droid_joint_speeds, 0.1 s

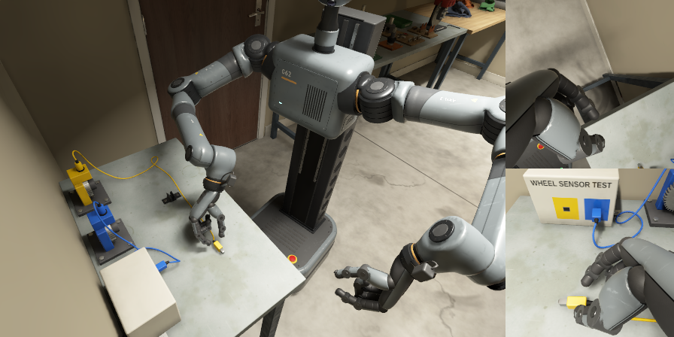R joints 54 41 -58 99 -141 65 -74, 568 43 39, 6 56 -82, 90 -39 -20, 14, tips 17 25 123, 25 67 124, 6 43 75, -13 40 67. L joints 69 108 -88 91 -42 58 -107, 533 394 193, 24 -86 -45, -22 -50 84, 10, tips 17 -28 123, 25 -64 125, 6 -44 75, -13 -40 67. Torso joints 599. Base. Camera 881 416 769, -57 -45 -69, -65 75 5

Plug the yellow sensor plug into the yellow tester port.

[-0.03, -0.13, -0.07, -0.12, -0.14, -0.03, 0.11, 0.84, 0.000, 0.000, 0.000, 0.000, 0.000, 0.000, 0.000, 0.000, 0.000, 0.000, 0.000, 0.000, 0.00, 0.01, 0.00, 0.01, 0.00, 0.00, 0.00, 0.90, 0.000, 0.000, 0.000, 0.000, 0.000, 0.000, 0.000, 0.000, 0.000, 0.000, 0.000, 0.000, 0.000, 0.000, 0.000, 0.00]
